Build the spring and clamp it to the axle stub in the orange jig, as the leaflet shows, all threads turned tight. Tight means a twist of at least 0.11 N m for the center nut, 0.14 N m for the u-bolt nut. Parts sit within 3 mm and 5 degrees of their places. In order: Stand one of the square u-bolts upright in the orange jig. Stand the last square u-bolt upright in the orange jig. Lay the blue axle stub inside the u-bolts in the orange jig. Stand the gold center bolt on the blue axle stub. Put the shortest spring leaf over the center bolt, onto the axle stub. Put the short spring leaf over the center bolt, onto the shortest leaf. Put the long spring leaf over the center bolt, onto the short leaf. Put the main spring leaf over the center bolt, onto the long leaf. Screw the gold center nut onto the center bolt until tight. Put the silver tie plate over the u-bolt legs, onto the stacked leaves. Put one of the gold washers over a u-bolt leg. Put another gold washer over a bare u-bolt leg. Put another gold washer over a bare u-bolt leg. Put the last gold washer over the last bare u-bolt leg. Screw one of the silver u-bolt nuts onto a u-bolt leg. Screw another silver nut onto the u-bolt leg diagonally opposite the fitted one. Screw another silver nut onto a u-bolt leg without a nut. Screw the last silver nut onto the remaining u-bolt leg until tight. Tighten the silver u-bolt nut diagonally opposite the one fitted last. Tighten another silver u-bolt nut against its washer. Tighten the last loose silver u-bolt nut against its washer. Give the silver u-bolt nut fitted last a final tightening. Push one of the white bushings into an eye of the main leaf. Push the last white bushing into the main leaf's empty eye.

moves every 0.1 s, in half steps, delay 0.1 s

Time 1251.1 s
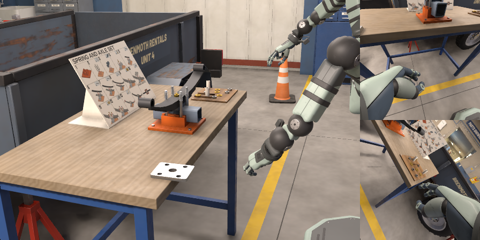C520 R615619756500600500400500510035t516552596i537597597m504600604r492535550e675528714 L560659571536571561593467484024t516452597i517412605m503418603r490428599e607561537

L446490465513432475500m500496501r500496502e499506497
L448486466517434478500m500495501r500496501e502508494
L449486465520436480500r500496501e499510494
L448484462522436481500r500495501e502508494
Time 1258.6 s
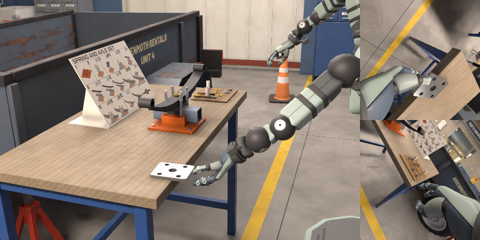C520 R615619756500600500400501510035t516552596i537597597m504600604r492535550e675528714 L504639532405499532501400500035t539455597i518407603m503406605r489407601e606572531

Lt502501500
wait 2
Lt501502500
Lt498510505i499500500m500501500
Lt490528510i500502501m500502500r500501500
Lt479542508i499503501m500504500
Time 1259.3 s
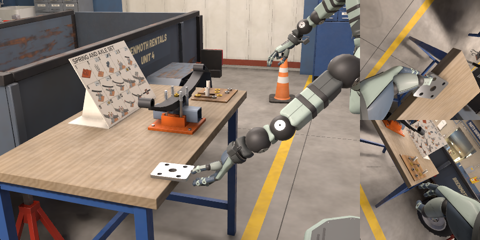C520 R615619756501600500400501510035t516552596i537597597m504600604r492535550e675528714 L504639532405499532501400500041t540461600i518408603m503406605r489407601e606572531

Lt478541503i500503501r500502501
Lt484528499
Lt490517497m500501500
Lt493510497
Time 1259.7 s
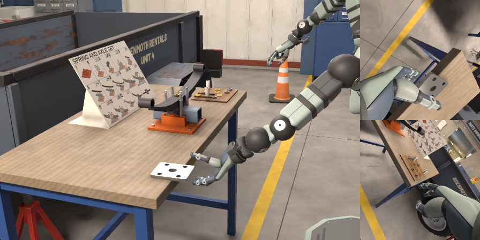C520 R615619756501600500400501510035t516552596i537597597m504600604r492535550e675528714 L504639532405499532501400500078t520501606i518411604m503410605r489409602e606572531

hold
hold
Lt501489501r500506501
Lt503480502
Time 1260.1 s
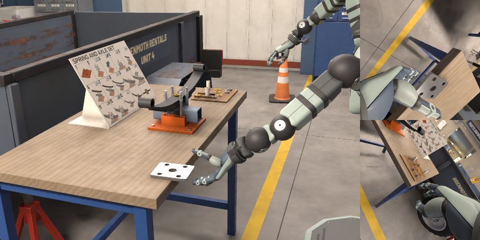C520 R615619756501600500400501510035t516552596i537597597m504600604r492535550e675528714 L504639532405499532501400500081t513510603i518411604m503410605r489410602e606572531

Lt504467502r500506501
Lt503468499r500505500
Lt503470496
Lt503472493r500504499
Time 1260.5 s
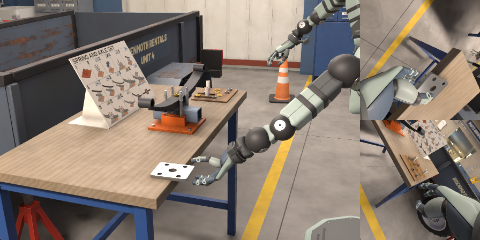C520 R615619756501600500400501510035t516552596i537597597m504600604r492535550e675528714 L504639532405499532501400500059t516482606i518411604m503410605r489416603e606572531

Lt503479493r500504499
hold
hold
L502498501499498502500
